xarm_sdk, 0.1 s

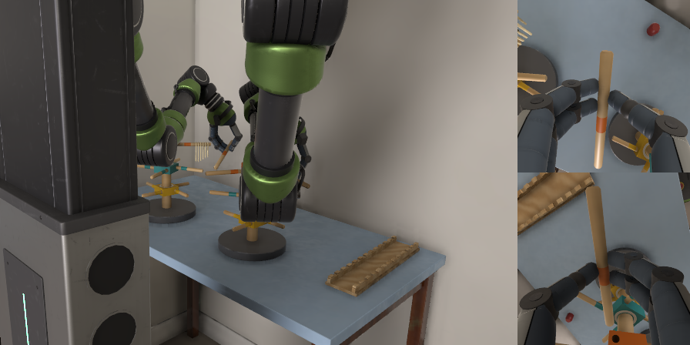R 531 116 257, 12 -6 -99, -93 34 -14, 7, tips 0 -13 145, 12 11 146, -12 11 147. L 647 473 257, 35 10 -93, 40 -92 5, 7, tips 0 12 144, 12 -13 146, -12 -12 146. Base. Camera -398 -612 582, 72 65 -26, 68 -73 4
right.set_servo_cartesian([531.5, 115.6, 257.3, -172.2, -0.6, -110.3])
right.set_gripper_position(46)
right.move_thumb(0.0, -12.9, 144.6)
right.move_index(11.5, 10.9, 146.3)
right.move_middle(-11.5, 11.2, 146.5)
left.set_servo_cartesian([646.6, 472.7, 257.0, 177.0, -21.5, 24.4])
left.set_gripper_position(49)
left.move_thumb(0.0, 12.1, 144.2)
left.move_index(11.5, -12.6, 145.8)
left.move_middle(-11.5, -11.8, 145.5)
base.move(0.0, 0.0, 0.0)

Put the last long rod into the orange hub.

right.set_servo_cartesian([528.8, 127.8, 267.0, -171.2, -0.7, -111.8])
right.set_gripper_position(0)
right.move_thumb(0.0, -3.3, 140.5)
right.move_index(11.5, 2.5, 142.9)
right.move_middle(-11.5, 3.0, 142.9)
left.set_servo_cartesian([635.6, 468.1, 263.3, 172.3, -12.7, 41.6])
left.set_gripper_position(0)
left.move_thumb(0.0, 3.7, 141.2)
left.move_index(11.5, -5.9, 143.6)
left.move_middle(-11.5, -4.1, 142.2)
